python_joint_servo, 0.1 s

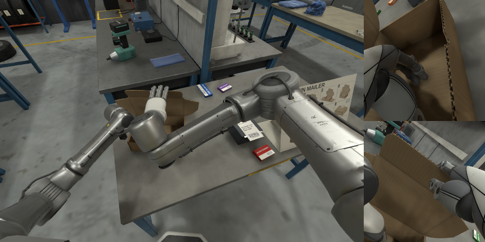R joints 79 16 -95 116 17 -105 118, 544 126 234, 39 2 -92, 92 3 39, 43, tips 31 105 101, 29 160 99, 5 168 106, -20 160 100. L joints 21 31 -25 101 58 -72 -33, 585 188 18, 1 0 -100, -40 92 -1, 73, tips 11 -6 134, 25 -95 135, 6 -95 135, -11 -43 71. Torso joints 800. Base. Head 3 49. Camera 126 4 696, 65 4 -76, 6 -100 0
right.servo_j([1.385, 0.279, -1.664, 2.033, 0.296, -1.829, 2.052])
right.gripper.move(0.043)
right.move_thumb(0.031, 0.105, 0.101)
right.move_index(0.029, 0.160, 0.099)
right.move_middle(0.005, 0.168, 0.106)
right.move_ring(-0.020, 0.160, 0.100)
left.servo_j([0.358, 0.543, -0.441, 1.763, 1.004, -1.254, -0.579])
left.gripper.move(0.073)
left.move_thumb(0.011, -0.006, 0.134)
left.move_index(0.025, -0.095, 0.135)
left.move_middle(0.006, -0.095, 0.135)
left.move_ring(-0.011, -0.043, 0.071)
torso.move(0.800)
base.move(0.000, 0.000, 0.000)
head.move(0.059, 0.858)

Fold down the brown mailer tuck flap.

right.servo_j([1.354, 0.284, -1.616, 2.028, 0.421, -1.773, 2.023])
right.gripper.move(0.038)
right.move_thumb(0.030, 0.105, 0.101)
right.move_index(0.029, 0.152, 0.108)
right.move_middle(0.004, 0.164, 0.111)
right.move_ring(-0.019, 0.154, 0.108)
left.servo_j([0.346, 0.535, -0.437, 1.731, 1.024, -1.225, -0.615])
torso.move(0.801)
